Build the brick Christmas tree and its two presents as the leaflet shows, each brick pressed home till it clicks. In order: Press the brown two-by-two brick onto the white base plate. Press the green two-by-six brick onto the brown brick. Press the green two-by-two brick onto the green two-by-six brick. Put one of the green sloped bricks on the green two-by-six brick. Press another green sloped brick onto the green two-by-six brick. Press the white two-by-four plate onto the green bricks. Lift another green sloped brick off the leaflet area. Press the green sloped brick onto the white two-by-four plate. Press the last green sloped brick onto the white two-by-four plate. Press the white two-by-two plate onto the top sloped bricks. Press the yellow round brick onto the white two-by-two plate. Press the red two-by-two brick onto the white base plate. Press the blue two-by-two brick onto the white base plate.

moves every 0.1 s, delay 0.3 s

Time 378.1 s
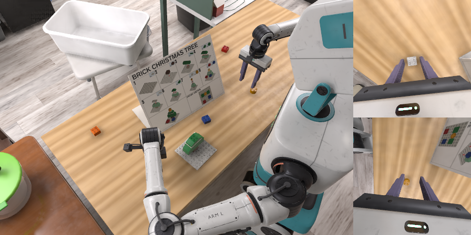C555 R581730456500600500428500570054e652665481 L479752356500600500483500598054e494679283

L500500500500500500490
L500499500500500500490
L502492502500499500490
L507484504500497500500
L515475510500493500500
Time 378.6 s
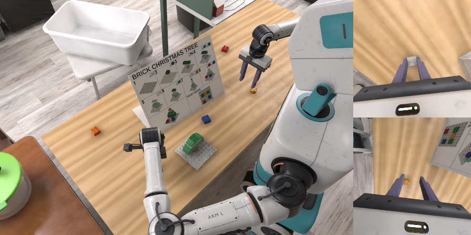C555 R581730456500600500428500570054e652665481 L479752356500600500483500598031e494679283

L523469517500489500500
L530468521499486500500
L533468522499485500500
L534469523500484499500e495485524
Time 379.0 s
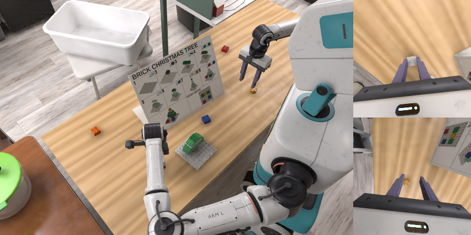C555 R581730456500600500428500570054e652665481 L482746358500600500477500597031e493677284

L535471524501483499500
L536474525500483499500
L536477525500483500500
L535486524500483500500
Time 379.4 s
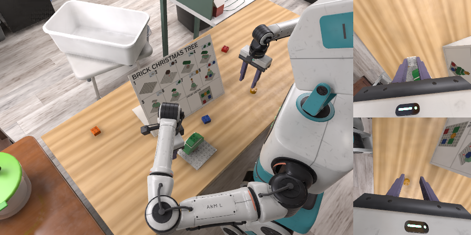C555 R581730456500600500428500570054e652665481 L497730369500600500453500588031e490670296

L532496521500485499500
L520508514500490499500
L508516506
L502515501
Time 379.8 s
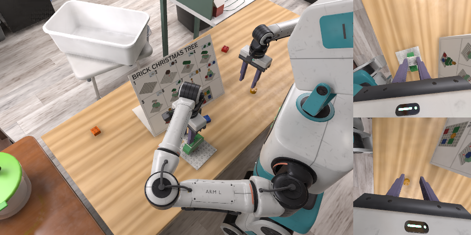C555 R581730456500600500428500570054e652665481 L513722379499600500433500574031e490667310

L500508500501500500500
L500504500
L499503500
hold
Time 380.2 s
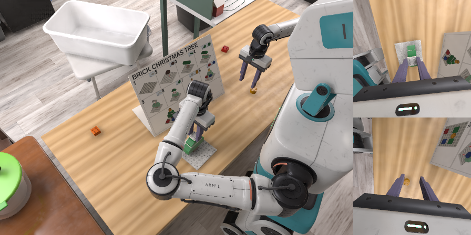C555 R581730456500600500428500570054e652665481 L517727382500600499428500570031e491669312

hold
L500500500
hold
hold
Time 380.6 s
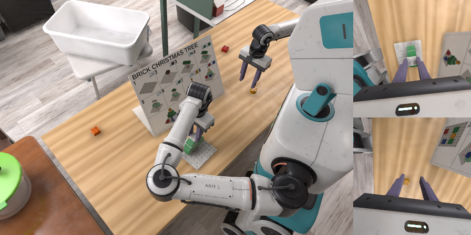C555 R581730456500600500428500570054e652665481 L516728382500600500428500570031e491670312

L500500501
L500500502
L500501501
L500502500
L500503500
L500503500
L500505500
